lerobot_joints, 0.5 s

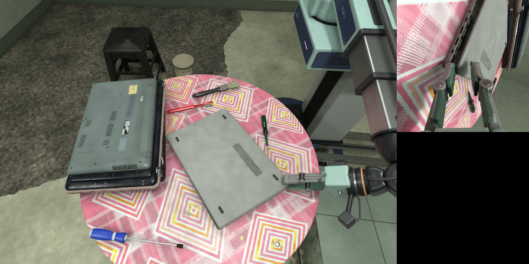R joints -89 80 114 114 -54 -92 14, 245 644 43, 81 -15 -57, 56 -11 82, 24. Torso joints 564. Camera 457 890 620, 8 -56 -83, -99 -10 -3
{"j1.pos": -89.0, "j2.pos": 79.9, "j3.pos": 114.2, "j4.pos": 114.2, "j5.pos": -54.0, "j6.pos": -91.8, "j7.pos": 13.8, "grip.pos": 25, "t1.pos": 563.9}

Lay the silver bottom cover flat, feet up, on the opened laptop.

{"j1.pos": -93.2, "j2.pos": 83.2, "j3.pos": 116.4, "j4.pos": 116.4, "j5.pos": -53.4, "j6.pos": -97.0, "j7.pos": 13.6, "grip.pos": 67, "t1.pos": 564.0}
